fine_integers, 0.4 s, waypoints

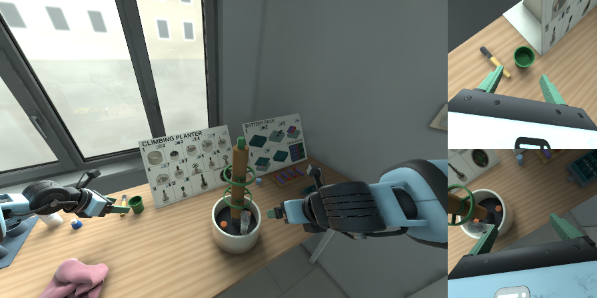R 468 -191 185, 55 7 -83, 12 -99 0, 108. L 564 393 94, 52 -28 -81, -48 -88 0, 76. Base. Camera 190 0 565, 86 0 -52, 0 -100 0
46842,-19064,18464,-29664,-1743,-9057,10785,56376,39310,9371,27617,-6996,9012,7643,0,0,0

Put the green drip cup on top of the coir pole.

46817,-19075,18492,-29660,-1749,-9070,10785,60901,36802,1734,27663,-6967,8910,7644,-4,-2,1
